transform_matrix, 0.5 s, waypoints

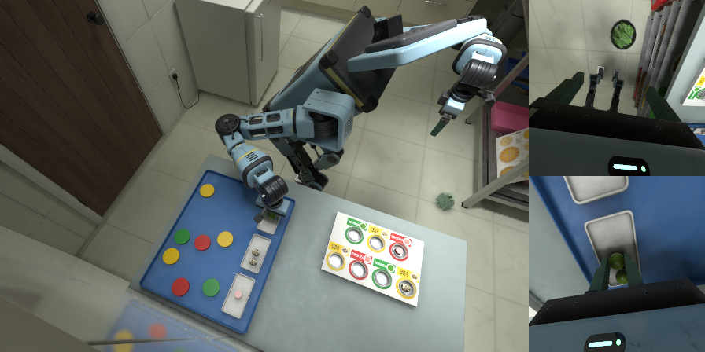R 61 -559 30, -1 0 -100, -99 -15 0, 27. L 431 -23 254, 0 0 -100, 0 -100 0, 110. Base. Camera 248 -914 1009, -27 43 -86, 85 52 0
right matrix: 0.153 -0.988 -0.005 0.061 -0.988 -0.153 0.001 -0.559 -0.002 0.005 -1.000 0.030; gripper: 0.027
left matrix: 1.000 0.000 0.000 0.431 0.000 -1.000 0.000 -0.023 0.000 0.000 -1.000 0.254; gripper: 0.110
base: 0.000 0.000 0.000

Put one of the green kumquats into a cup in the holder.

right matrix: 0.153 -0.988 -0.006 0.113 -0.988 -0.153 0.000 -0.560 -0.001 0.006 -1.000 0.085; gripper: 0.024
left matrix: 1.000 0.001 0.000 0.431 0.001 -1.000 -0.001 -0.023 0.000 0.001 -1.000 0.254
